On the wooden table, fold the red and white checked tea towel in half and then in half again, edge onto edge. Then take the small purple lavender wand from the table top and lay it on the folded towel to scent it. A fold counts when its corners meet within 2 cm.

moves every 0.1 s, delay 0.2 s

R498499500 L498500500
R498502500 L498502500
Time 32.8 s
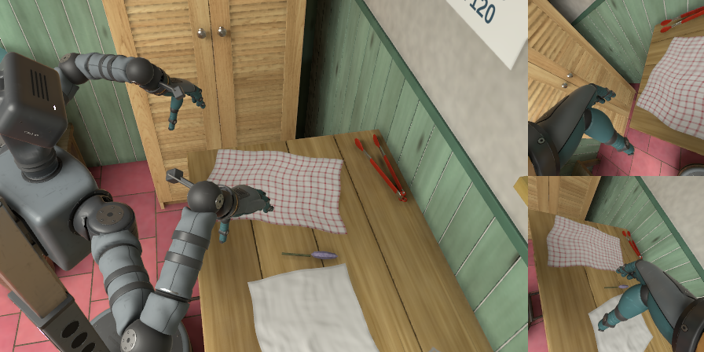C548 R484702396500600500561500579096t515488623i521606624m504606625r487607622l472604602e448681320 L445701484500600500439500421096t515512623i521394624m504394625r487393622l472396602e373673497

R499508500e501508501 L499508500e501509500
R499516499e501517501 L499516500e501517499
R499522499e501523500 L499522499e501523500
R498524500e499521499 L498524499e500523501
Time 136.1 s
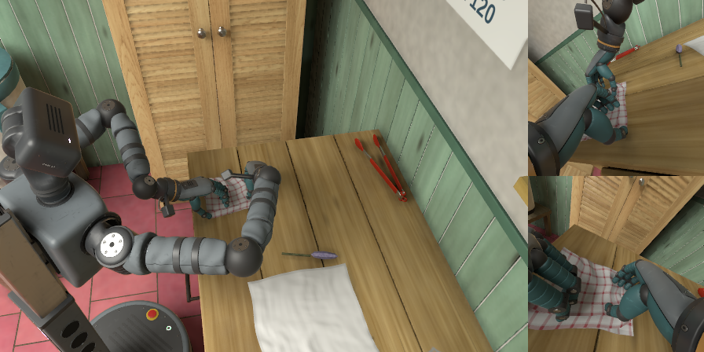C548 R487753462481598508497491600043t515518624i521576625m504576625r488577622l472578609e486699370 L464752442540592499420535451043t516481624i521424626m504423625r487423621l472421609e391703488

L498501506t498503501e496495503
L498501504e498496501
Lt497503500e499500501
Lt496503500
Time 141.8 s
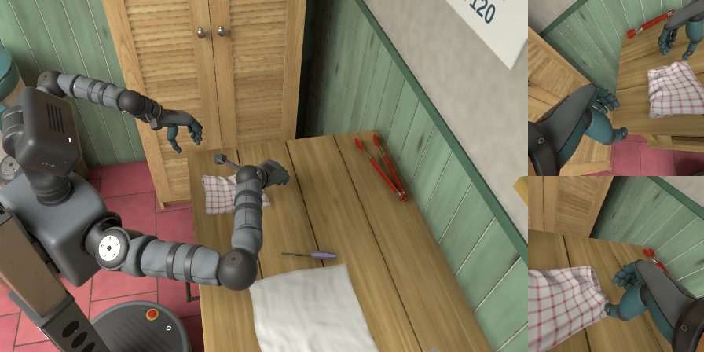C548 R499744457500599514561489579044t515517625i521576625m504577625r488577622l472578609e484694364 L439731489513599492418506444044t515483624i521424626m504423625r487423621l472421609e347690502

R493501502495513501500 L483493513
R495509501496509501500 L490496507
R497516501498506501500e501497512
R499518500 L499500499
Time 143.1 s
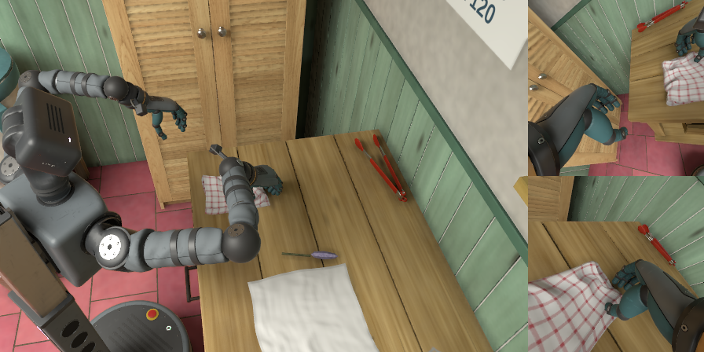C548 R496752458500600505578497562037t515521625i521573625m504573625r488573622l472575609e485692374 L430727496512599493419505442044t515483624i521424626m504423625r487423621l472421609e339689501

Rt500505500i500495500m500495500r500495500l500495500
Rt500505500i500495500m500495500r500495500l500495500
Rt500505500i500495500m500495500r500495500l500495500
Rt500505500i500495500m500495500r500495500l500494500
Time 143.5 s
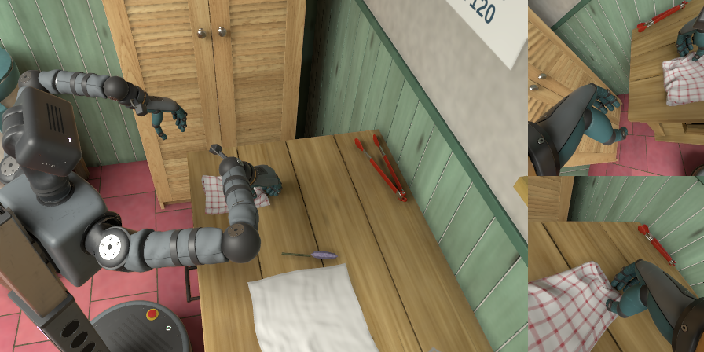C548 R496752458500600505578497562025t515527625i521567625m504567625r488567622l472570609e485692374 L430727496512599493419505442044t515483624i521424626m504423625r487423621l472421609e339689501

Rt500505500i500494500m500494500r500495500l500495500
Rt500506500i500494500m500494500r500495500l500494500
Rt500506500i500494500m500494500r500495500l500494500
Rt500506500i500494500m500494500r500495500l500494500
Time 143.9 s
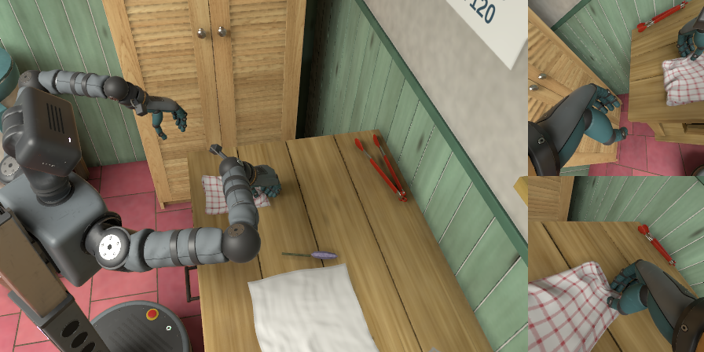C548 R496752458500600505578497562013t515532625i521560626m504560626r488561622l472563610e485692374 L430727496512599493419505442044t515483624i521424626m504423625r487423621l472421609e339689501

Rt500507499i500493499m500494499r500495500l500494500
Rt500508499i500492499m500493499r500495500l500494500
Rt500508499i500492498m500493499r500495500l500494500
Rt500504499i500491498m500493499r500495500l501495500
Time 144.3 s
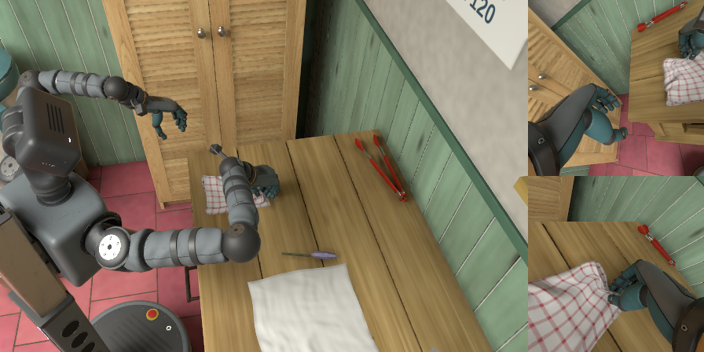C548 R496752458500600505578497562004t515536625i521556627m504555626r488554622l472555610e485691374 L430727496512599493419505442044t515483624i521424626m504423625r487423621l472421609e339689501

Rt500509497i500493498m500497498r500495500
Rt501518494i499489496m501495496
Rt502526490i498486494m501493495
Rt502528489i498485494m501491496
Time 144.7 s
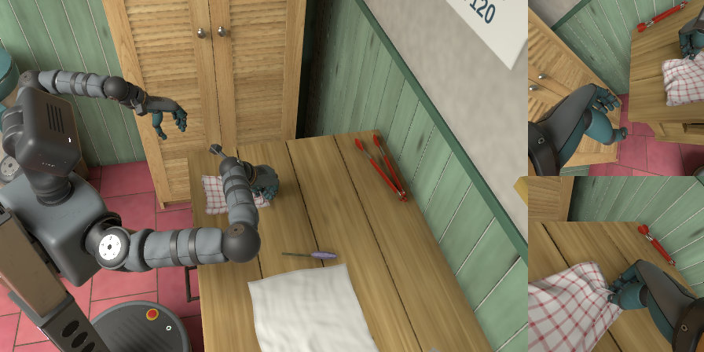C548 R496752458500600505578497562001t515537626i522553626m503552627r488548622l473550610e485691374 L430727496512599493419505442044t515483624i521424626m504423625r487423621l472421609e339689501

hold
hold
hold
hold
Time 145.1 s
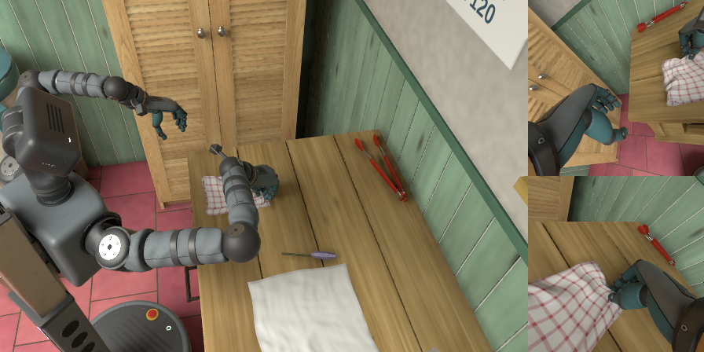C548 R496752458500600505578497562000t515538625i521553626m504554627r488547622l473549610e485691374 L430727496512599493419505442044t515483624i521424626m504423625r487423621l472421609e339689501

hold
R501497496
R502495494
R503495492
R503496491
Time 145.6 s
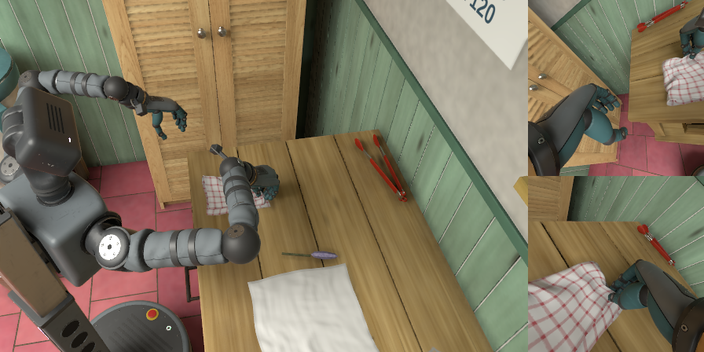C548 R496751457500600505578497562000t515538625i521553626m504553627r488547622l473549610e485692372 L430727496512599493419505442044t515483624i521424626m504423625r487423621l472421609e339689501

R503498491
R504500492
R504501493
R503501493
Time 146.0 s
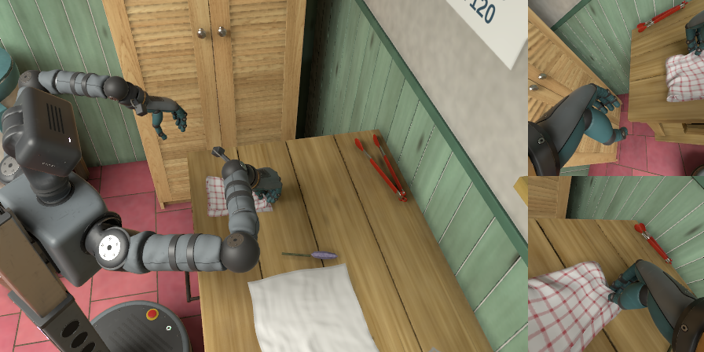C548 R498751453500600505578497562000t515538625i521553626m504553627r488547622l473549610e484693368 L430727496512599493419505442044t515483624i521424626m504423625r487423621l472421609e339689501

hold
R499500498
hold
hold
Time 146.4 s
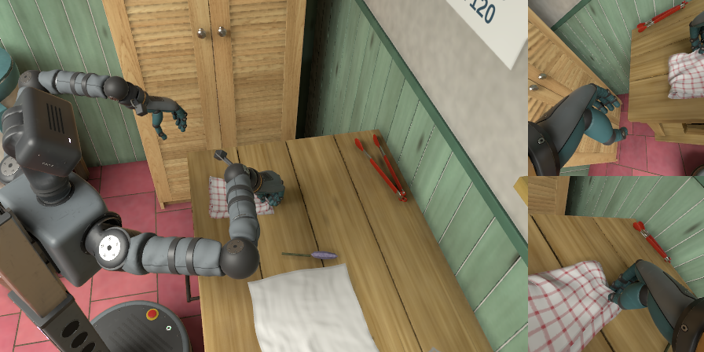C548 R499751452500600505578497562000t515538625i521553626m504553627r488547622l473549610e484694366 L430727496512599493419505442044t515483624i521424626m504423625r487423621l472421609e339689501

R499499499502502501500 L509502491500502499500
R499498499503503503500 L520506482499505498500
R499497499504503503500 L529509475498508498500
R499497499504503503500 L534510472497509497500
R498497498504503503500 L536512469497510497500e536505499
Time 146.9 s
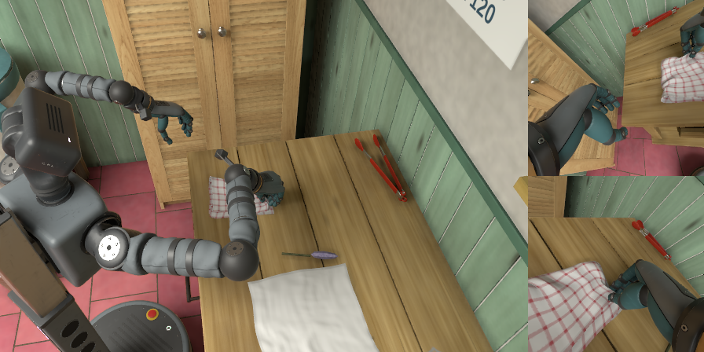C548 R499750452497600509581497559000t515538625i521553626m504553627r488547622l473549610e484695365 L438730489513599490415506448044t515483624i521424626m504423625r487423621l472421609e347690502

R498498499504504503500 L537512468497510497500e538505496
R498498499504503502500 L537512468497510496500e538508494
R498498499504503502500 L537512469496510496500e537513493
L536512470496510497500e536514491
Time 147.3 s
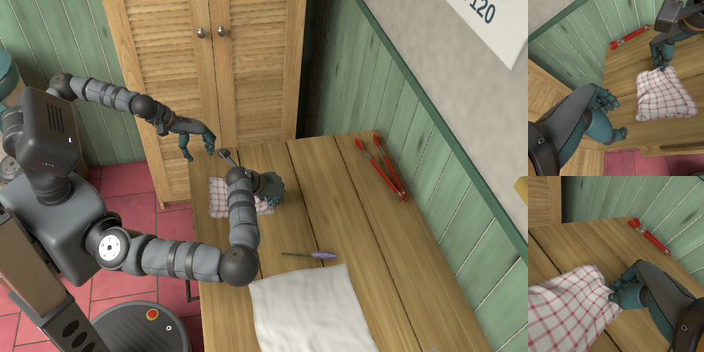C548 R499750451493599515584497555000t515538625i521553626m504554627r488547622l473549610e484696363 L456735475515597484408508461044t515483624i521424626m504423625r487423621l472421609e363692500

R498499500 L533512472497509497500e533512489
L525516478498507497500
L517522485498505498500
L508524492
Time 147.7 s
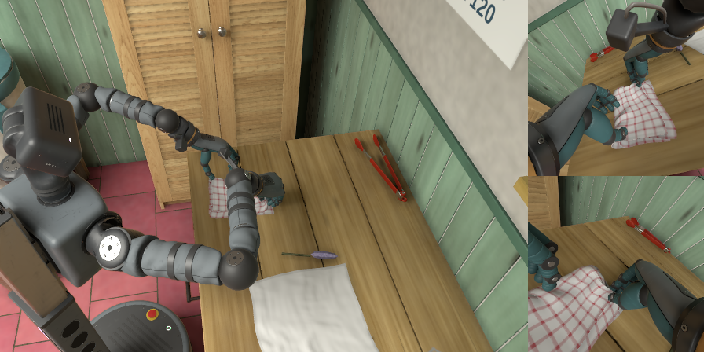C548 R499749451492598517585497553000t515538625i521553626m504554627r488547622l473549610e484696362 L471741462516596477404509474044t515483624i521424626m504423625r487423621l472421609e378698496

L501523497
L499518500
L498513500
L498507500
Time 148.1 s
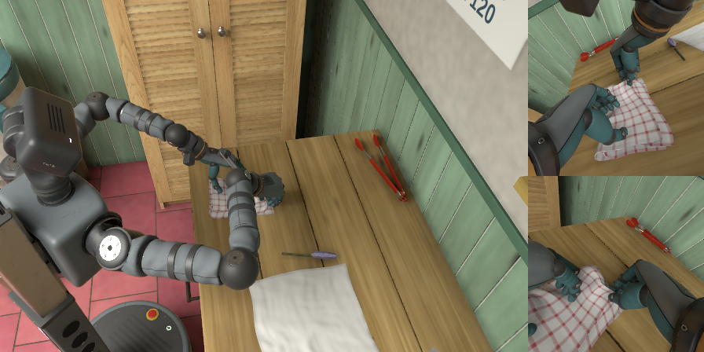C548 R498749452492598517585497553000t515538625i521553626m504554627r488547622l473549610e484696362 L473751460516596475404510476044t515483624i521424626m504423625r487423621l472421609e380704495

hold
hold
hold
R498500497499501500500
R498500493498501499500 L499502500
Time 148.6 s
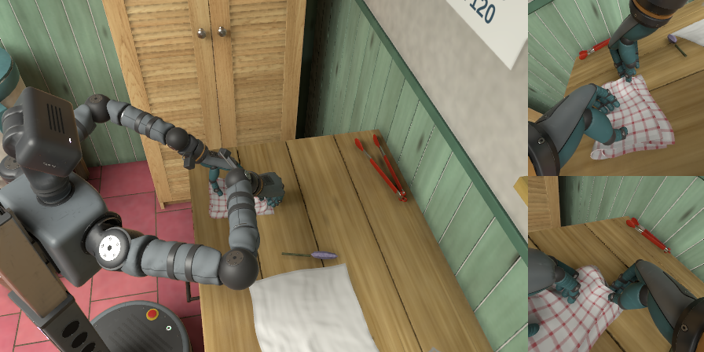C548 R498749452492598517585497553000t515538625i521553626m504554627r488547622l473549610e484696362 L473753460516596475404510476044t515482624i521424626m504423625r487423621l472421609e380705495

R498500492498501498500
R497501492498502498500 Lt499500500
R497501493498502499500
R498500493497502499500
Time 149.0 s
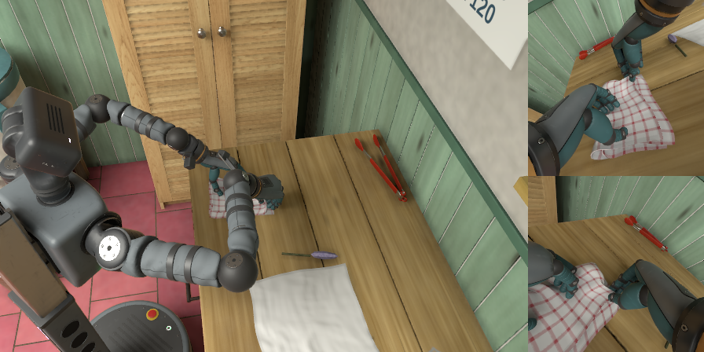C548 R498750448495599515586497552000t515538625i521553626m504554627r488547622l473549610e483697361 L473753460516596475404510475044t515483624i521424626m504423625r487423621l472421609e380705495

R498500493497501499500
R498501493498501499500
R499500496499501499500
hold
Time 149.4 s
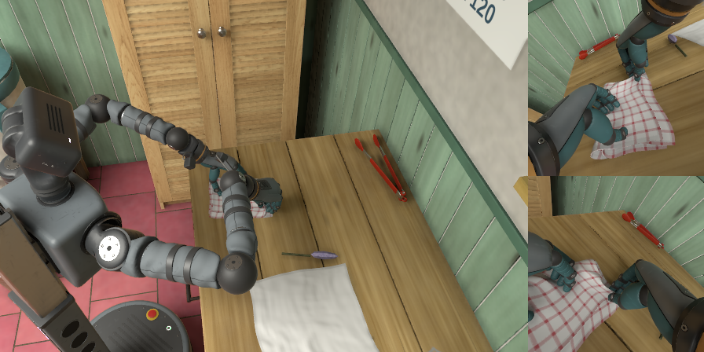C548 R498750445496599511587498550000t515538625i521553626m504554627r488547622l473549610e483697360 L473753460516596475404510475044t515483624i521424626m504423625r488423621l472421609e380705495

hold
R498500497499502500500 Lt499499501
R498500493499504499500
R499499493500504499500
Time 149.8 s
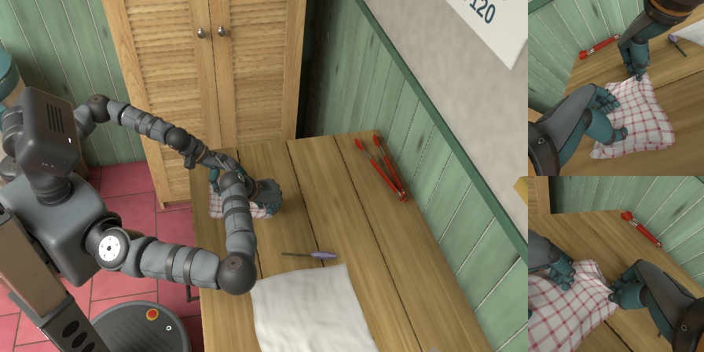C548 R498750444497599510588498548000t515538625i521553626m504554627r488547622l473549610e483697360 L473753460516596475404510475044t515483624i521424626m504423625r488423621l472421609e380705495

R500500493499505500500
R500501494498505500500 Lt499500500
R499501495497505499500
R500503497496505499500 Lt499500499
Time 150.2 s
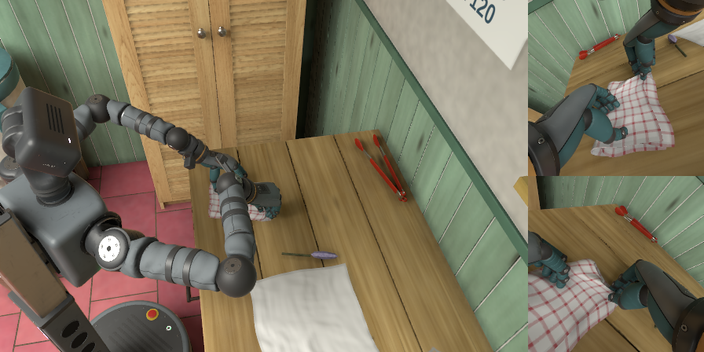C548 R498751442498600509591498542000t515538625i521553626m504554627r488547622l473549610e483697359 L473753460516596475404510475044t515482625i521424626m504423625r487423621l472421609e381705495

R501505499496504500500
R501503500497503500500
hold
Lt498500500
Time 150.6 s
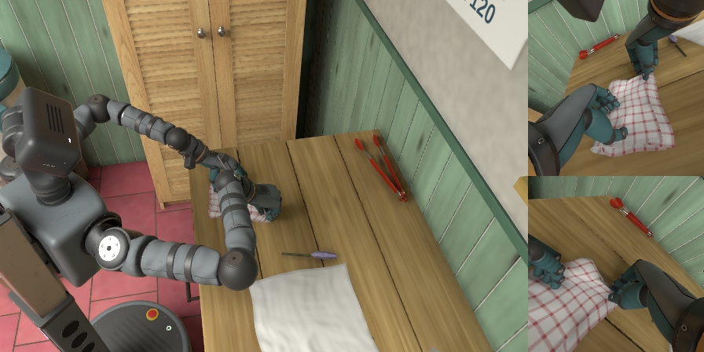C548 R499752441499600504593499536000t515538625i521553627m504554627r488547622l473549610e484696362 L473753460516596475404510475044t515483624i521424626m504423625r487423621l472421609e381705495

hold
Rt503526490m501491495 L498500500
Rt502515494i500493497m500498497r499507501l498505501 L498494500
Rt501495499i500512501m500510498r499520502l497515501 L498485501
Rt500480499i500520499m500523500r499529501l499526500 L496475502e496486501
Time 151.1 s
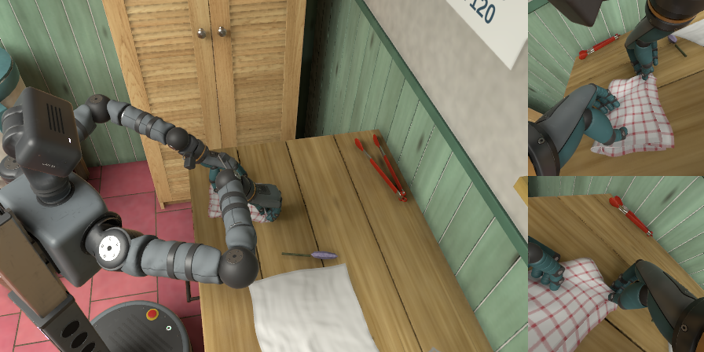C548 R499752441499600504593499536001t515539625i521554627m504555627r488549622l472550610e484696363 L473752460516596475404509475044t514482624i521424626m504423625r487423621l472421609e380705495

Rt500476499i499519499m500520499r501518499l501520499 L493471504t501500500e493484502
Rt499482500i500514498 L490472508e491487503
Rt500493500i500506499m500503499r500504499l502506499 L487477511e487490505
Rt500499500 L487482512e487492505
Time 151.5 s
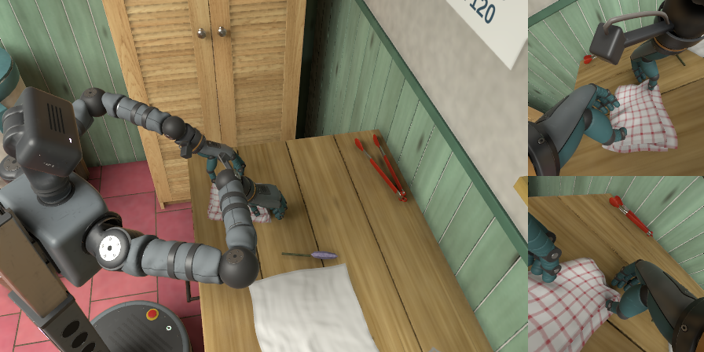C548 R499752441499600504593499536042t515518624i521574626m504576625r488573622l472574610e484696362 L471741462516596475404510475044t514483624i521424626m504423625r487423621l472421609e377699496

R499497500t500501500 L489486509
R499492499l500501500 L493492505
R499486499500499500500 L497497501
R500479499500498500500
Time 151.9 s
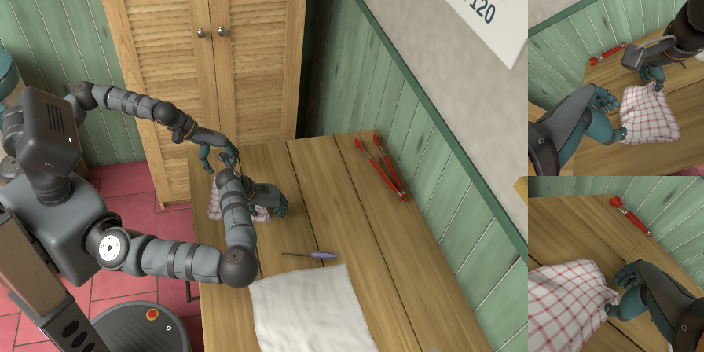C548 R499750441499600504593499536044t515517624i521576625m504576625r487577622l473578609e484696362 L467735467516596475404510475044t515483624i521424626m504423625r487423621l472421609e372696498

R502474498500497500500
R504476495500493500500
R507481493500489500500
R508486493500489500500
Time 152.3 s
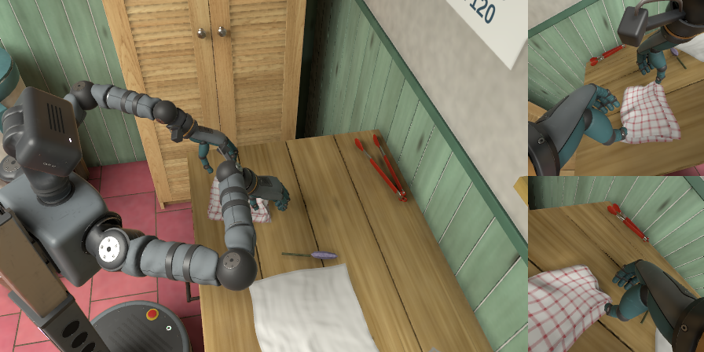C548 R500741440499600504591500542044t515517624i521576625m504576625r487577622l473578609e482695359 L467735467516596475404510475044t515483624i521424626m504423625r487423621l472421609e373696498

R507489493500490500500
R506491494500491500500
R504492496500493499500
R501495498
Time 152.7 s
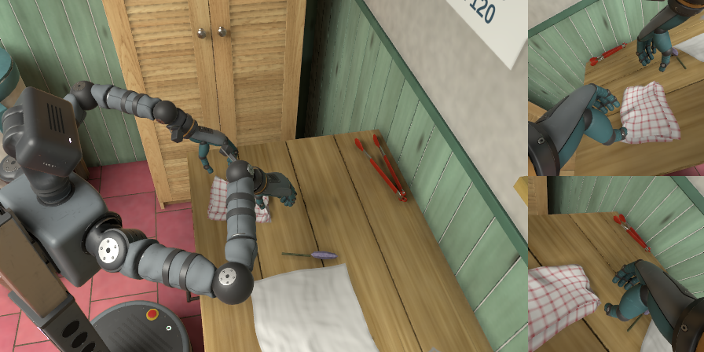C548 R504736437498600504583500556044t515517624i521576625m504576625r487577622l473578609e481698354 L467735466516596475404510475044t515483624i521424626m504423625r487423621l472421609e373696498

hold
hold
R505499494500496500500 L497502490502497498500
R511499488500491500500 L494506480503493495500
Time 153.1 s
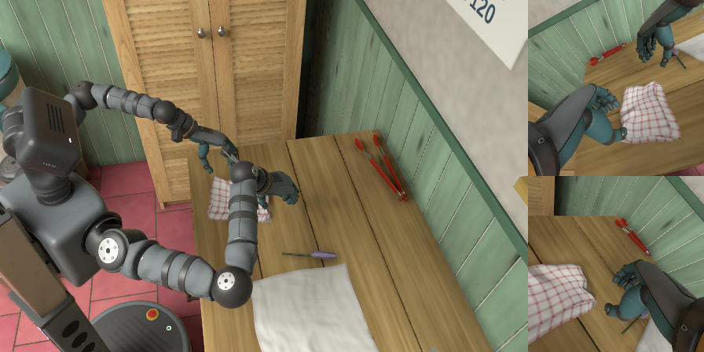C548 R505735436499600503581499558044t515517624i521576625m504576625r487577622l473578609e481698353 L467735466516596475404510475044t515483624i521424626m504423625r487423621l472421609e373696498

R515498483500488499500 L493509470505490493500
R517498481500486499500 L492510466506488492500
R519498480500484499500 L492510465506488492500
R521498479500483498500 L493510466505489492500
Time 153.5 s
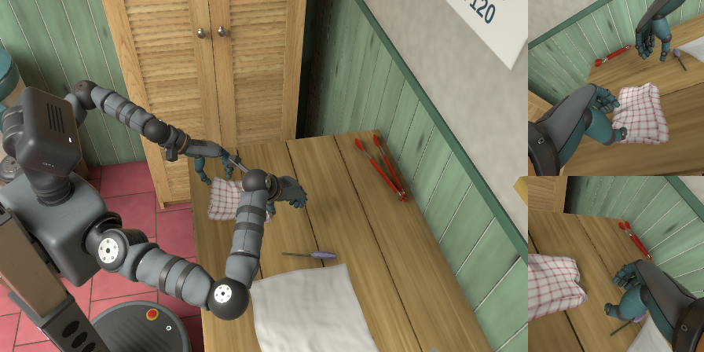C548 R512734429498600503570499571044t515517624i521576625m504576625r487577622l473578609e478703347 L465738455528595485409521463044t515483624i521424626m504423625r487423621l472421609e376695496

R521498479500483498500 L494513471505490493500
R520498479499483498500 L495516477504492494500e528507480
R520497479499483498500 L496519486502495496500
R520497479500483498500 L497520495501498499500
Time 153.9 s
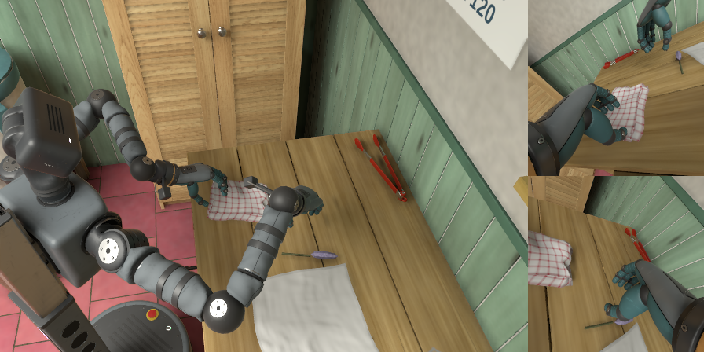C548 R521734420500600503550498587044t515517624i521576625m504576625r487577622l473578609e477706344 L463744442539592498419534453044t515483624i521424626m504423625r487423621l472421609e388698489

R518498480500484498500 L498517499
R517498482500485498500 L499513500
R515498484500487498500 L499507500
R513498486500489498500
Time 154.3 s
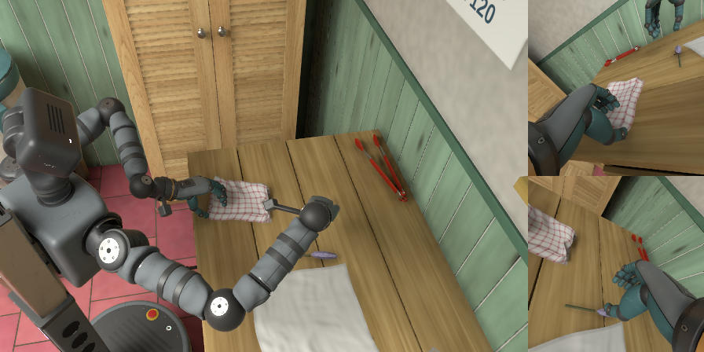C548 R531733411501600503527497596044t515517624i521576625m504576625r487577622l473578609e478704346 L463752441540592499420535451044t515482624i521424626m504423625r487423621l472421609e391702487

R511499488500490499500 L500501501
R508499490500492499500 L501501503
R504499494e502493506 L502501504
L502501504t500502501
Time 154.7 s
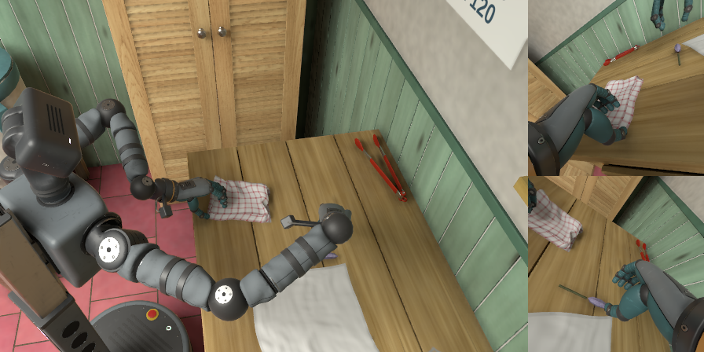C548 R536732406502600504512496599044t515517624i521576625m504576625r487577622l473578609e480702350 L463752442540592499420535452043t515482624i521424626m504423625r487423621l472421609e391703488

L502501504
L501501504
L501501503
Lt498500500
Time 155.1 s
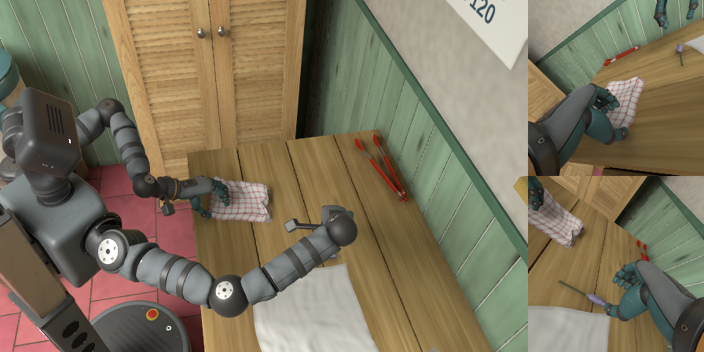C548 R537732405502600504512496599044t515517624i521576625m504576625r487577622l473578609e480701350 L464752443540592499420534452045t516483625i521424626m504423625r487423621l472421609e390703488

hold
hold
L498498500t498500500
L497493499
L497485499e500489498
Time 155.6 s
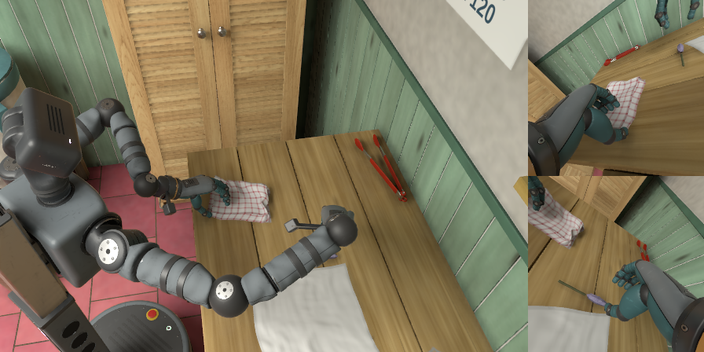C548 R537732406502600504512496599044t515517624i521576625m504576625r487577622l473578609e480701350 L465752443540592499420534451045t515483625i521424626m504423625r487423621l472421609e390702488

L496479500e497485500
L494477503t501499500e493486503
L491479507e490488505
L491481509
